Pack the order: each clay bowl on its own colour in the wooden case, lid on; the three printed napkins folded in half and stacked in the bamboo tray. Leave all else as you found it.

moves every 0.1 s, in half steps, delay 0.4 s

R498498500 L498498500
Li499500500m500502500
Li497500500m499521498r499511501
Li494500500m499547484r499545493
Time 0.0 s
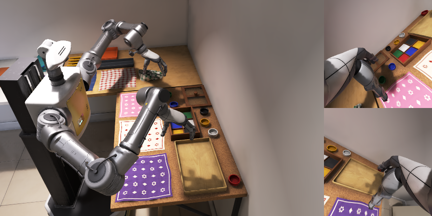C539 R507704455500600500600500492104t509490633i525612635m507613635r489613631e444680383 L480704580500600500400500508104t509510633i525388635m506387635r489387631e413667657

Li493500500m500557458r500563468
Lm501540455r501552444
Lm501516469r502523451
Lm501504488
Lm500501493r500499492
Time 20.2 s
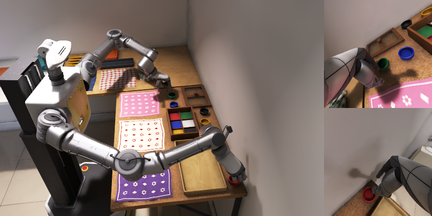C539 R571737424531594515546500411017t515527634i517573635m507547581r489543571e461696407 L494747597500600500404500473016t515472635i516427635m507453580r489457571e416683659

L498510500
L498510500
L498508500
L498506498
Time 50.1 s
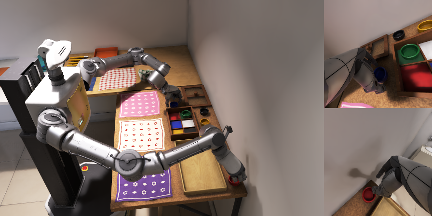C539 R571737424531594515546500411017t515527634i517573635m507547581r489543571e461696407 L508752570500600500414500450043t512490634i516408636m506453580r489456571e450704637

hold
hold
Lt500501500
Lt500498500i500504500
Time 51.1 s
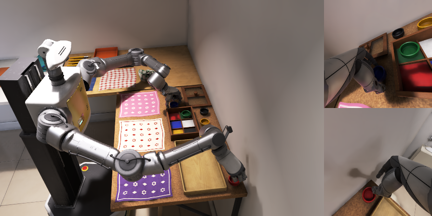C539 R571737424531594515546500411017t515527634i517573635m507547581r489543571e461696407 L509754570500600500414500450040t512489634i516411636m506453580r489456571e449705637

Lt500498500
Lt501497500i500506500
Lt501497500i500506500
Lt501496500i500506500
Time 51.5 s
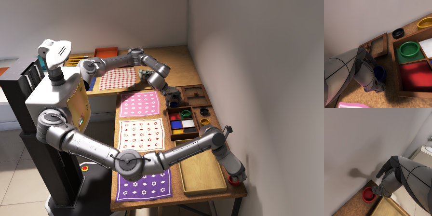C539 R571737424531594515546500411017t515527634i517573635m507547581r489543571e461696407 L509754570500600500414500450035t512486634i516416636m506453580r489456571e449705637

Lt500498500i500504499
Lt500493499i500507498m500500498r500500498
Lt501489499i501510498m501500496r500500497
Lt501489499r500500497
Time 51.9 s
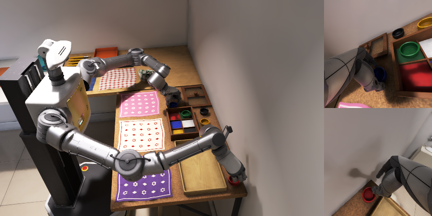C539 R571737424531594515546500411017t515527634i517573635m507547581r489543571e461696407 L509754570500600500414500450030t513484634i516422636m506453580r489456571e449705637

Lt501488499i501511498m500500497r500500497
Lt501489499m500500497r500500497
Lt500489499m500500497r500500497
Lt500489499m500500497r500499497
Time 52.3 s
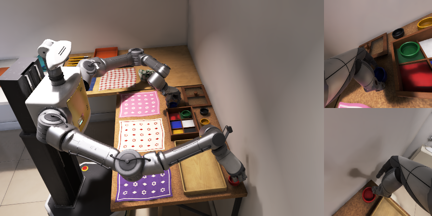C539 R571737424531594515546500411017t515527634i517573635m507547581r489543571e461696407 L509754570500600500414500450029t513484634i516424635m507453578r489456570e449705637

L498492498t500489499m500500497r500499497
L498484498t500489499m500500497r500499497
L498470500t500489499m500500497r500499497
L498454500t500489499m500499497
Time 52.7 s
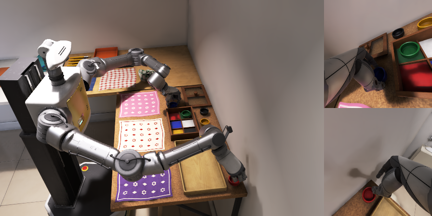C539 R571737424531594515546500411017t515527634i517573635m507547581r489543571e461696407 L509754570500600500414500450028t513483634i516424636m507453574r489456566e449705637

L498440498t500489499r500499498
L497434492500498500500t500489499m500498499e518454488
L500446474500490500500t500489498e534446473
L501466452500482500500t500489498e552452449
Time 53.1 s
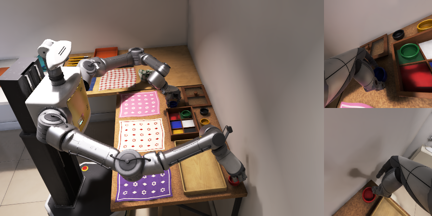C539 R571738424531594515546500411017t515527634i517573635m507547581r489543571e461696407 L508751570500600500414500450028t513483634i516424636m507453570r489455562e450704637

L501484436502478502500t500489499e563464430
L502492430502474502500t500489499e566466423
L501496427500474500500t500489499e561466416
L500496429500474500500t500489499e553468413
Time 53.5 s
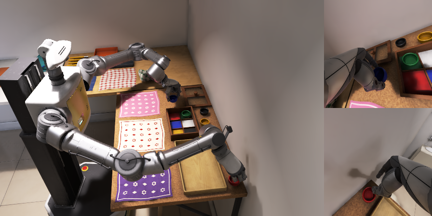C539 R571737424531594515546500411017t515527634i517573635m507547581r489543571e461696407 L509739568500600499415500447029t513483634i516424636m507451568r489454560e454694635

L500496429500474500500t500489499e548468410
L500498429500476500500t500489499e542468409
L502498430500476500500t500489499e533462412
L502498432500474500500t500489499e527462411
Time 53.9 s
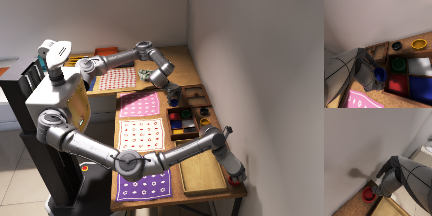C539 R571738424531594515546500411017t515527634i517573635m507547581r489543571e461696407 L509738553500600500427500432029t513483634i516424636m507451568r489454560e467686619

L500506443500478500500t500489498e522476420
L500514458500484500500t500489498e515486438
L497522477t500489499e508492463
L499518494t499489499e503496482
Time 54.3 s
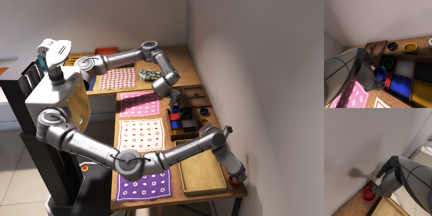C539 R571737424531594515546500411017t515527634i517573635m507547581r489543571e461696407 L510737538500600500441500419029t513483634i516424636m507451568r489454560e476678600

L498510500498500500500t499489499e501498494
L498502502t499489499
Lt499489499
Lt499489499
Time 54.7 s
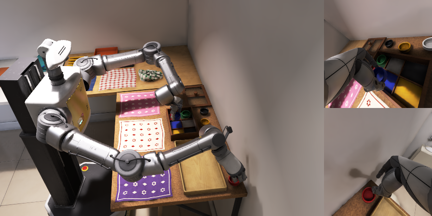C539 R571738424531594516546500411017t515527634i517573635m507547581r489543571e461696407 L511741528500600501452500413029t513483634i516424636m507451568r489454560e479674587

Lt499489498
L498500502t499489498
L498504502t499489498e501496492
L498506502t499489499e501494490
L498506502t499489499e501496490
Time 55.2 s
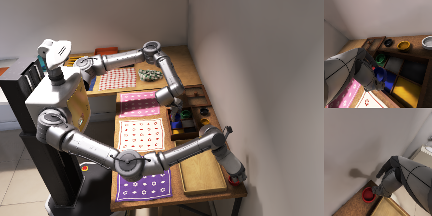C539 R571738424531594515546500411017t515527634i517573635m507547581r489543571e461696407 L511742528500600500452500412030t513483634i516424636m507451568r489454560e479673586

L498510502t499489499e501500492
L498510502t499489499e501500494
L498508502t499489499e501502494
L498508502t499489499e501500494
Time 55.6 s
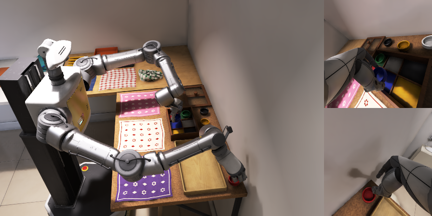C539 R571737424531594515546500411017t515527634i517573635m507547581r489543571e461696407 L511743528500600500452500413029t513483634i516424636m507451568r489454560e479672586

L498510502t499489498
L500508502t499489498
L500510502t499489498
L498510502t499489499e501500492
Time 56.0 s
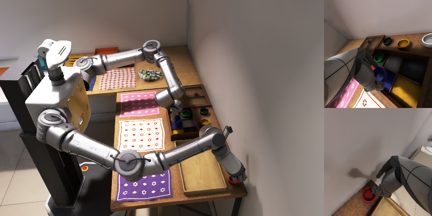C539 R571738424531594515546500411017t515527634i517573635m507547581r489543571e461696407 L511745528500600500452500413030t513483634i516424636m507451568r489454560e479671585

L498510502t499489499e501496490
L498508502t499489499e501498492
L498506502t499489499
L498506502t499489499i502511498
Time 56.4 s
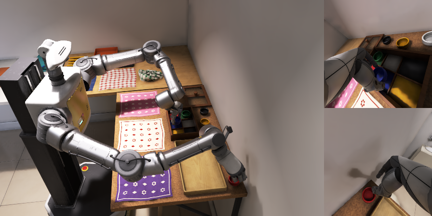C539 R571737424531594515546500411017t515527634i517573635m507547581r489543571e461696407 L511748528500600500452500413029t513483634i516424636m507451568r489454560e479672585

L498504502t498489499
L498504502t498489499
L498504502t498488498
Lt499488498
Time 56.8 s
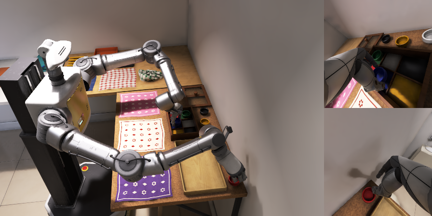C539 R571738424531594515546500411017t515527634i517573635m507547581r489543571e461696407 L511750528500600500451500413030t513483634i516424636m507451568r489454560e479671584

L498502500t499488498
L498502500t498489499
L498502502t498489499
L498502502t499489499
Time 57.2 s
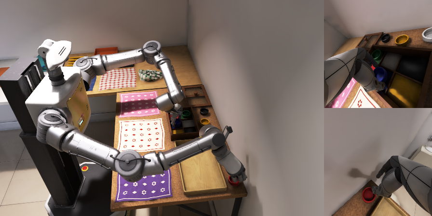C539 R571738424531594515546500411017t515527634i517573635m507547581r489543571e461696407 L511752528500600500452500413030t513484634i517424636m507451568r489454560e479672584

L498504502t499488499
Lt499488498
L498498502t499489498
Lt499489499
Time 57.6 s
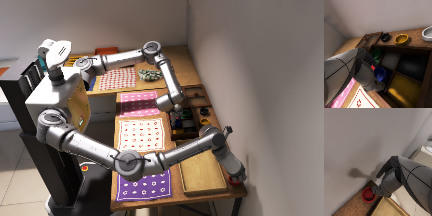C539 R571738424531594516546500411017t515527634i517573635m507547581r489543571e461696407 L511752528500600500452500413030t513484634i517424636m507451568r489454560e480672583

Lt499489499
Lt499489499
Lt499488499
Lt499488499
Lt499492499i500507499
Lt500498500i500502500
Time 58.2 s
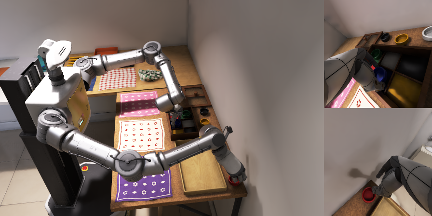C539 R571738424531594516546500411017t515527634i517573635m507547581r489543571e461696407 L511753528500600500452500413029t513483634i517424636m507451568r489454560e480672583

Lt500501500i501500500
Li501500500
Lt500501500i500499500
Lt500501500
Lt500503500i500497500
Lt499503500i500497500
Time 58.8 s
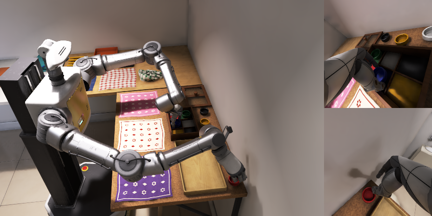C539 R571738424531594515546500411017t515527634i517573635m507547581r489543571e461696407 L511753528500600500452500413031t513484634i517423636m507451568r489454560e480672583

Lt500502500i500495500m500501503r500501503
Lt500499500i499495500m500501506r500502505
Lm500501505r500502505
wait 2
L500498502i500497499
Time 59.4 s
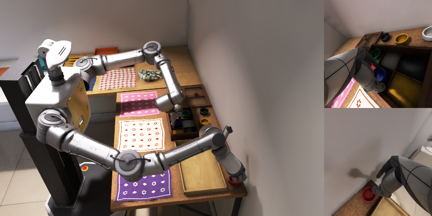C539 R571738424531594515546500411017t515527634i517573635m507547581r489543571e461696407 L511753528500600500452500413036t512487634i517419636m507451569r489454561e480672583

hold
L498498502500498498500
Lt500498500i499499500m500501507r500501506
L498494500500500500500i500502500m500501506
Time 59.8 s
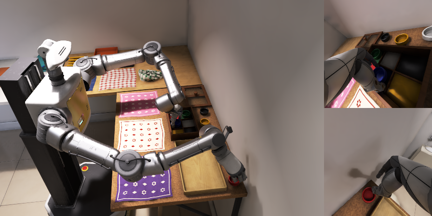C539 R571738424531594515546500411017t515527634i517573635m507547581r489543571e461696407 L511753528500600500451500413035t513486634i517417636m507452574r489456565e480672583

L498486500t500493499i500507500m500500503r500500502
L500470502t501490499i501510499m500500496r500500497e496476497
L500454502t501490499i501508499m500500496e493454495
L509448509498502498500t500501500i500499500m500500497r500500497e491456505
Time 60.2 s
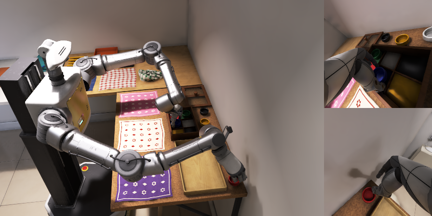C539 R571738424531594515546500411017t515527634i517573635m507547581r489543571e461696407 L511753528500600500452500412035t513486634i517415635m507453576r489456567e480672583

L527454520497506495500m500499498r500499498e489466521
L546470531495510493500m500500499r500499500e489482535
L557486537493510491500t500499500i500501500m500500501r500500502
L561496539491512491500
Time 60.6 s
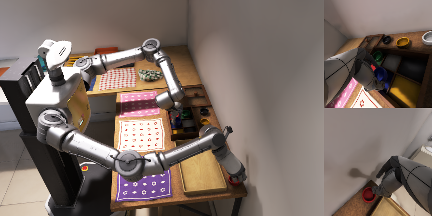C539 R571738424531594515546500411017t515527634i517573635m507547581r489543571e461696407 L511747528500600500452500412028t513481634i517420635m507453576r489457568e479666583

L561498541492512489500t500499500i501500500r500501501
L561498541492512487500t500501500i500499500
L561498539492512489500t500502500i500498500
L563498540492512489500t499505500i499494500m500500501
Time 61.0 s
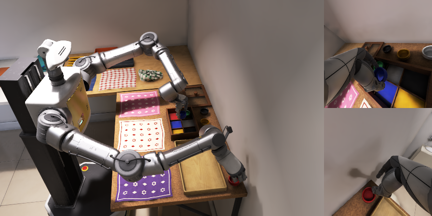C539 R571737424531594516546500411017t515527634i517573635m507547581r489543571e461696407 L520740534505600496447499415031t513483634i517418635m507453575r489456567e476661590

L563500540492512489500t499506500i500492500m500500503r500500502
L563500542492512489500m500500503
L561500539492512489500m500500503r500500502
L548512531494510489500t500501500i500498500
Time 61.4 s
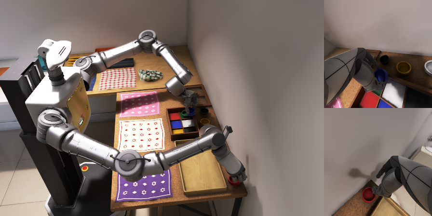C539 R571737424531594515546500411017t515527634i517573635m507547581r489543571e461696407 L534740542511599490439499421032t513483634i517417635m507453576r489457568e473662599

L529532520r500499501
L513538510499502496500
L502530502
L498514500
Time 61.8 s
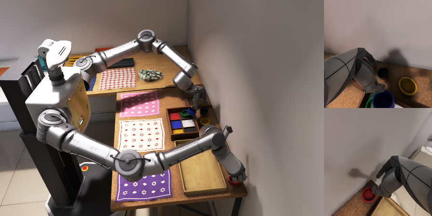C539 R571737424531594515546500411017t515527634i517573635m507547581r489543571e461696407 L549740550517597483432499427042t512489634i517410635m507453579r489457570e471665606

hold
hold
hold
hold
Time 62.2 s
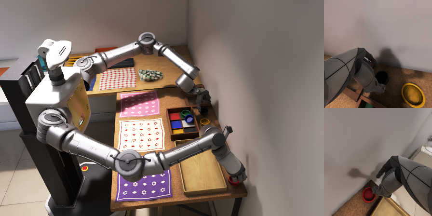C539 R571738424531594515546500411017t515527634i517573635m507547581r489543571e461696407 L553747553520596481430500429043t512490634i517408635m507453580r489456571e471670607

L498500500
L498504500
L496508499
L496510499
L498510500
L498508500
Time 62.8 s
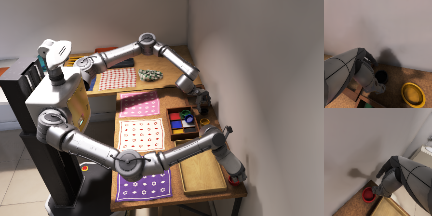C539 R571737424531594515546500411017t515527634i517573635m507547581r489543571e461696407 L553748553520596481430500429043t512490634i517408635m507453580r489456571e472670607

L498508500
L498508500
L498510500
L498510500
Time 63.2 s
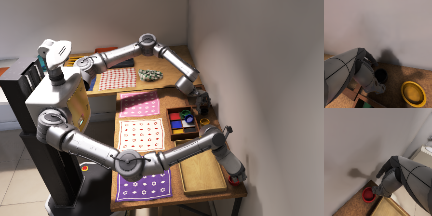C539 R571737424531594515546500411017t515527634i517573635m507547581r489543571e461696407 L553750553520596481430500429043t512490634i517408635m507453580r489456571e472671607

L498508500
L498504500
hold
hold
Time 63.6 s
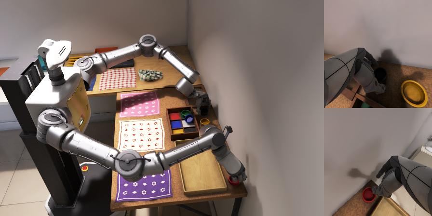C539 R571737424531594515546500411017t515527634i517573635m507547581r489543571e461696407 L553753553520596481430500429043t512490634i517408635m507453580r489456571e472673607

Lt500501500i500502500
Lt500497500i499506500
hold
Li500505500
Lt500498500i500505500
Lt500498500i500505500
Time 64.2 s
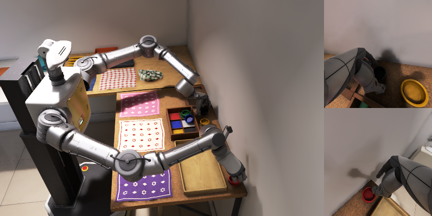C539 R571737424531594515546500411017t515527634i517573635m507547581r489543571e461696407 L553754553520596481430500429043t512490634i517409635m507453580r489456571e473673606

Lt500498500i500505500
Lt500497500i500505500
Li500504500
Lt500497500i500504500
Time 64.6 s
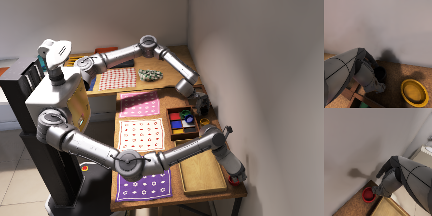C539 R571737424531594515546500411017t515527634i517573635m507547581r489543571e461696407 L553754553520596481430500429036t512487634i516416635m507453580r489456571e473673606

Lt501496500i500499500
Lt500497500i500503500
Lt500493499i501508499m500500498r500500498
Lt500492499i501512498m500500496r500500497
